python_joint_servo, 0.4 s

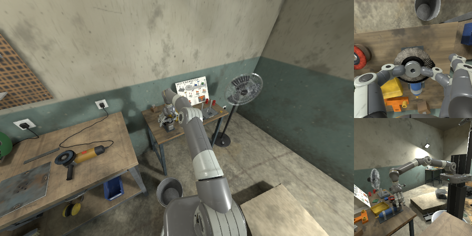R joints -1 70 20 40 -44 86 -113, 813 96 117, 0 0 -100, -21 98 0, 33, tips 0 -29 157, 30 96 176, 0 27 160, -30 95 176. Torso joints 820. Base. Head -8 43. Camera 23 144 876, 73 -11 -68, -15 -99 0
arm.servo_j([-0.011, 1.228, 0.342, 0.697, -0.771, 1.492, -1.972])
arm.gripper.move(0.033)
arm.move_thumb(0.000, -0.029, 0.157)
arm.move_index(0.030, 0.096, 0.176)
arm.move_middle(0.000, 0.027, 0.160)
arm.move_ring(-0.030, 0.095, 0.176)
torso.move(0.820)
base.move(0.000, 0.000, 0.000)
head.move(-0.148, 0.742)

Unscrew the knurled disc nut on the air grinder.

arm.servo_j([0.041, 1.250, 0.509, 0.698, -0.950, 1.520, -2.636])
arm.gripper.move(0.035)
arm.move_thumb(0.000, -0.031, 0.157)
arm.move_index(0.030, 0.097, 0.175)
arm.move_middle(0.000, 0.029, 0.160)
head.move(-0.146, 0.742)
